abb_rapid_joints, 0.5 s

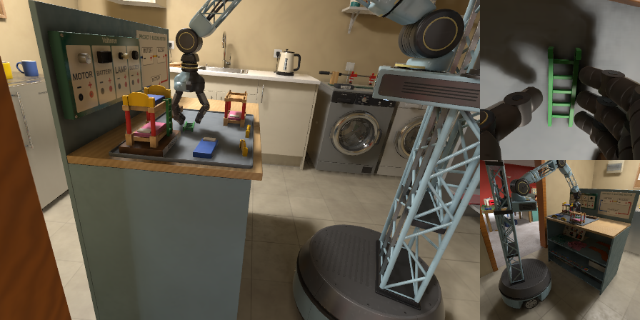R joints -18 57 2 82 -4 42 -9, 797 257 866, 0 -1 -100, 85 52 0, 39, tips 0 -33 176, 30 30 178, 0 30 178, -30 30 178. Torso joints 577. Base. Camera 185 1088 1139, 38 -83 -40, -89 -44 8
MoveAbsJ [-17.9,56.5,2.3,81.5,-3.7,42.0,-9.4], vmax, fine, tool0;
g_MoveTo 39.5;
Set_thumb [0.0,-32.6,175.9];
Set_index [30.3,29.9,178.0];
Set_middle [0.0,30.2,178.0];
Set_ring [-30.3,29.9,178.0];
Set_torso [577.2];
Set_base [0.0,0.0,0.0];

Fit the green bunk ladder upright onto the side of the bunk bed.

MoveAbsJ [-18.8,54.7,2.4,82.1,-3.6,43.3,-8.5], vmax, fine, tool0;
g_MoveTo 49.0;
Set_thumb [0.0,-37.6,175.9];
Set_index [30.3,34.9,178.0];
Set_middle [0.0,35.2,178.0];
Set_ring [-30.3,34.9,178.0];
